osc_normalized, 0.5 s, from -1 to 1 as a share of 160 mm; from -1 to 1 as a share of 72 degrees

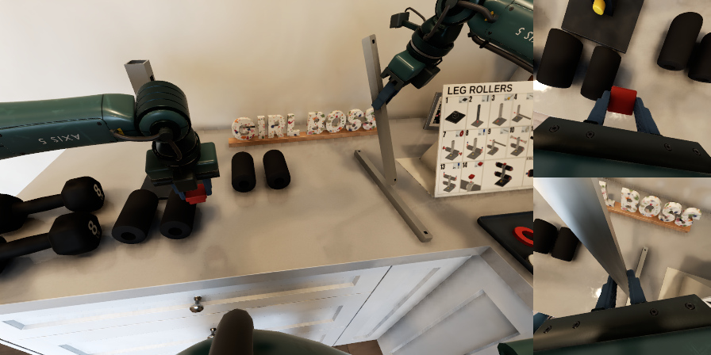R 587 -342 249, 41 10 -90, 49 -86 13, 20. L 461 98 127, 30 4 -95, 12 -99 0, 41. Base. Head -7 40. Camera 114 -10 442, 76 -9 -64, -12 -99 0

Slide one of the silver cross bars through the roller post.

[0.016, 0.018, -0.034, 0.232, 0.107, -0.387, 1.00, 0.025, -0.221, -0.117, 0.001, -0.006, 0.021, 0.43, 0.000, 0.000, 0.000, 0.000, 0.000]
